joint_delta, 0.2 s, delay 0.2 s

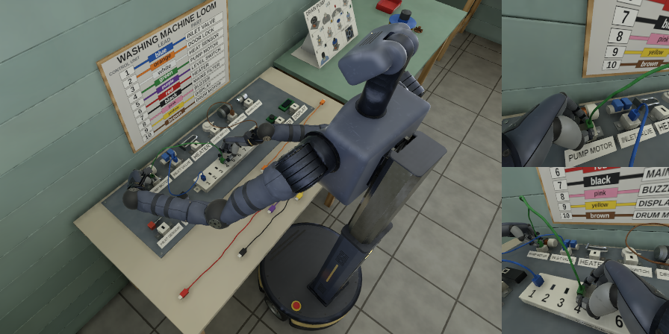R joints 21 3 -52 84 15 -42 58, 481 166 50, -8 64 -76, 99 15 2, 3, tips 17 35 124, 17 61 125, 7 45 63, -10 43 56, -22 42 51. L joints 26 29 20 49 68 -66 -23, 593 442 53, 13 -65 -75, -98 -18 -2, 3, tips 16 -34 124, 15 -61 126, 7 -45 63, -10 -43 56, -22 -42 51. Torso joints 782. Base. Camera -220 668 1194, 42 -40 -81, -66 -75 3

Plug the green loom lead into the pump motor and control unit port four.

R498501501506497493500504t500497500i499504500m500500500r500500500l501499500 L490499502519498497510504t500502500i500497500m500500501r499500500l500500501 B500500500
